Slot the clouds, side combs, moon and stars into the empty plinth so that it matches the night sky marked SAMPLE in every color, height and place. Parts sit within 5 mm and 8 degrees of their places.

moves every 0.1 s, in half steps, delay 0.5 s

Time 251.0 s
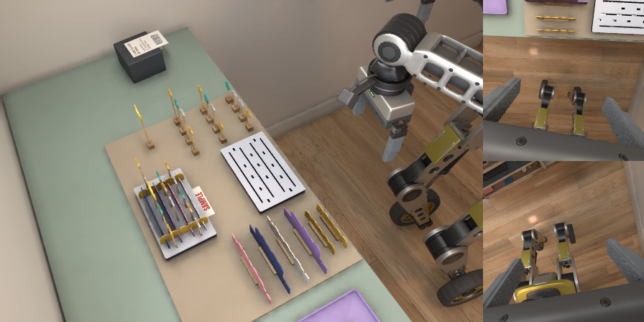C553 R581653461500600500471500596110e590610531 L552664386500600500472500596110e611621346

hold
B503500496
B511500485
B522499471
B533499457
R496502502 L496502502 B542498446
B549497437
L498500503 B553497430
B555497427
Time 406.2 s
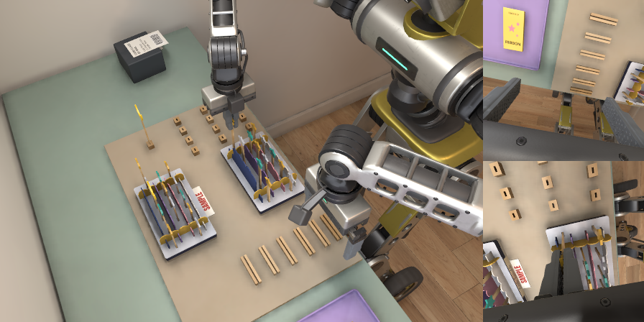C553 R483701427500600500589501546003e487631498 L528678345500600500455500589110e593629313

R500504500
R500508500
R499510502
R500508500
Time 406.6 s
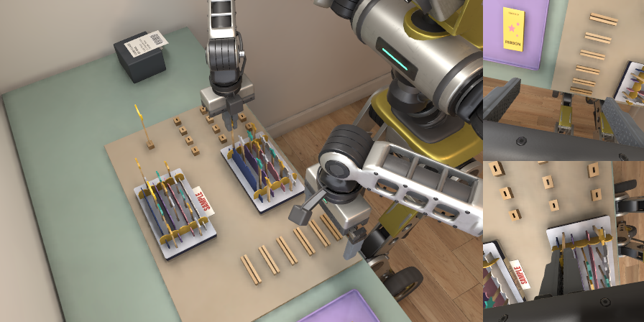C553 R483701427500600500589500546003e487632498 L528678345500600500455500589110e593629313

hold
R500502500502500501510
R500500500500500500505
R500498500
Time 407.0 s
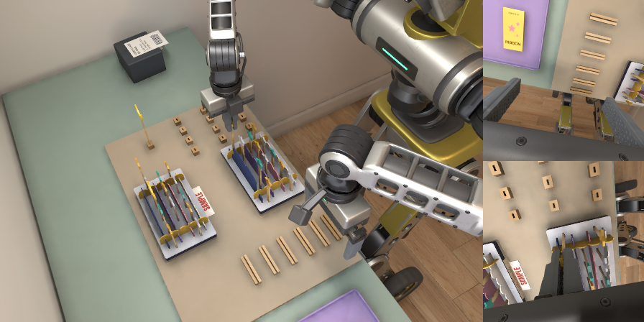C553 R483702427500600500589500546003e487632498 L528678345500600500455500589110e593629313

R500488500
R500478500
R500470500
R500468500
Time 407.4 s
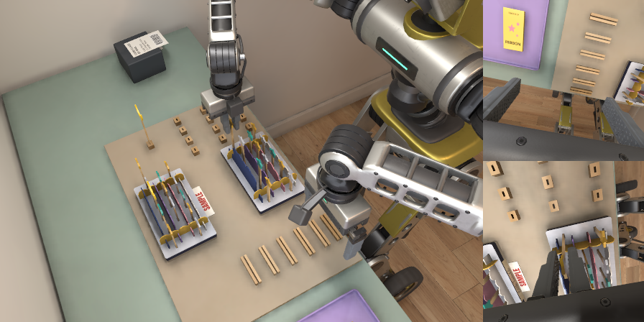C553 R483703427500600500589500546013e486632497 L528678345500600500455500589110e593629313

R500466500
R500466500500500500514
R497468501e507480500
R492472502
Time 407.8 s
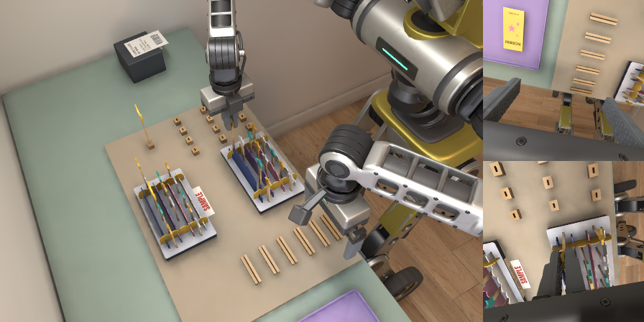C553 R483700427500600500589500546006e487632498 L528678345500600500455500589110e593629313

R471480505
R447486509
R422488514
R406486516
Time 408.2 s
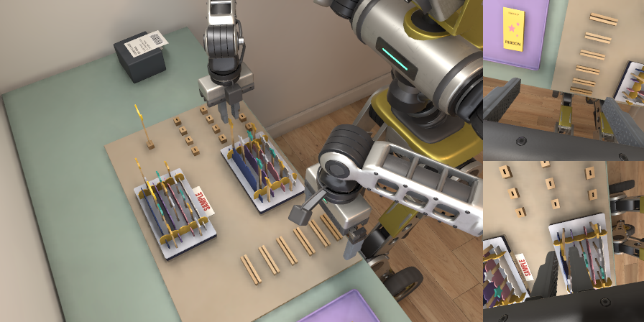C553 R483692427500600500589500546020e488629499 L528678345500600500455500589110e593629313

R398486518
R397486517502500501500
R398486518
R398486518
